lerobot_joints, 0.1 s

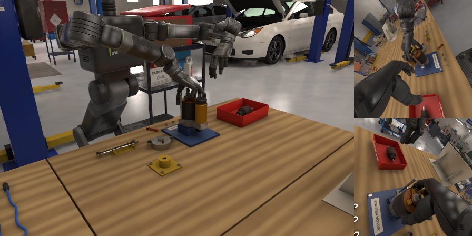R joints 102 18 -114 103 -121 46 -114, 464 47 944, -1 0 -100, 80 60 0, 83, tips 15 -3 125, 24 96 125, 6 95 126, -10 41 57, -22 41 52. L joints 82 60 -74 96 112 -72 -45, 460 240 1032, 0 0 -100, -21 98 0, 66, tips 15 -6 124, 24 -87 125, 6 -87 126, -10 -40 66, -21 -39 60. Torso joints 323. Base. Camera 1147 -740 1312, -64 66 -39, 72 69 -2
{"right_j1.pos": 101.6, "right_j2.pos": 17.7, "right_j3.pos": -113.9, "right_j4.pos": 102.9, "right_j5.pos": -120.5, "right_j6.pos": 45.7, "right_j7.pos": -114.3, "right_grip.pos": 87, "right_thumb_x.pos": 14.6, "right_thumb_y.pos": -3.0, "right_thumb_z.pos": 124.5, "right_index_x.pos": 24.1, "right_index_y.pos": 95.6, "right_index_z.pos": 125.5, "right_middle_x.pos": 5.7, "right_middle_y.pos": 94.9, "right_middle_z.pos": 125.5, "right_ring_x.pos": -10.0, "right_ring_y.pos": 41.1, "right_ring_z.pos": 57.1, "right_little_x.pos": -22.0, "right_little_y.pos": 41.0, "right_little_z.pos": 51.6, "left_j1.pos": 82.4, "left_j2.pos": 60.3, "left_j3.pos": -73.7, "left_j4.pos": 95.9, "left_j5.pos": 112.2, "left_j6.pos": -72.1, "left_j7.pos": -45.2, "left_grip.pos": 69, "left_thumb_x.pos": 14.8, "left_thumb_y.pos": -6.0, "left_thumb_z.pos": 124.4, "left_index_x.pos": 24.2, "left_index_y.pos": -87.2, "left_index_z.pos": 125.3, "left_middle_x.pos": 6.1, "left_middle_y.pos": -87.1, "left_middle_z.pos": 125.5, "left_ring_x.pos": -9.8, "left_ring_y.pos": -40.1, "left_ring_z.pos": 65.9, "left_little_x.pos": -21.1, "left_little_y.pos": -38.8, "left_little_z.pos": 59.8, "t1.pos": 323.2, "forward.pos": 0.0, "left.pos": 0.0, "turn_left.pos": 0.0}

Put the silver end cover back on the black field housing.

{"right_j1.pos": 101.6, "right_j2.pos": 17.7, "right_j3.pos": -113.9, "right_j4.pos": 102.9, "right_j5.pos": -120.5, "right_j6.pos": 45.7, "right_j7.pos": -114.3, "right_grip.pos": 94, "right_thumb_x.pos": 15.4, "right_thumb_y.pos": -6.6, "right_thumb_z.pos": 124.4, "right_index_x.pos": 24.0, "right_index_y.pos": 99.2, "right_index_z.pos": 125.4, "right_middle_x.pos": 5.6, "right_middle_y.pos": 99.3, "right_middle_z.pos": 125.4, "right_ring_x.pos": -10.1, "right_ring_y.pos": 40.3, "right_ring_z.pos": 62.1, "right_little_x.pos": -20.8, "right_little_y.pos": 39.6, "right_little_z.pos": 56.0, "left_j1.pos": 82.4, "left_j2.pos": 60.3, "left_j3.pos": -73.7, "left_j4.pos": 95.9, "left_j5.pos": 112.3, "left_j6.pos": -72.0, "left_j7.pos": -45.2, "left_grip.pos": 69, "left_thumb_x.pos": 14.7, "left_thumb_y.pos": -6.1, "left_thumb_z.pos": 124.4, "left_index_x.pos": 24.2, "left_index_y.pos": -87.4, "left_index_z.pos": 125.3, "left_middle_x.pos": 6.1, "left_middle_y.pos": -87.2, "left_middle_z.pos": 125.6, "left_ring_x.pos": -9.8, "left_ring_y.pos": -39.8, "left_ring_z.pos": 65.6, "left_little_x.pos": -20.8, "left_little_y.pos": -38.7, "left_little_z.pos": 59.8, "t1.pos": 323.2, "forward.pos": -0.1, "left.pos": 0.0, "turn_left.pos": 0.0}
